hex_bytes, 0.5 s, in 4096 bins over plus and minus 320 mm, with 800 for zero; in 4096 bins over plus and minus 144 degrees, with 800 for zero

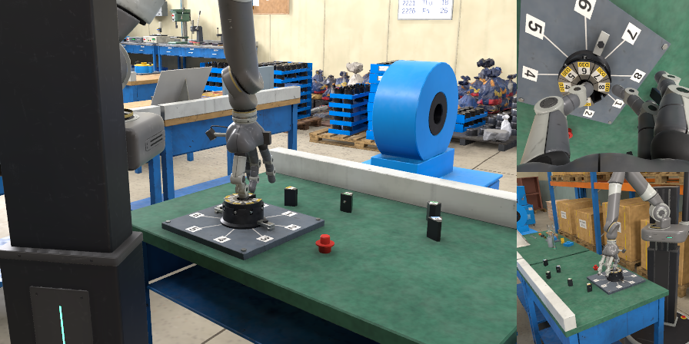R -29 417 1378, 3 100 8, 35 -9 93, 32, tips 0 -29 176, 30 96 176, 0 27 178, -30 96 176. Base. Camera 512, 0 26 96, 100 1 0

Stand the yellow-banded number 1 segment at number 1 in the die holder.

75E9D6784803825667B9B8007E57FE8008907A780081B8008008A179D800800800
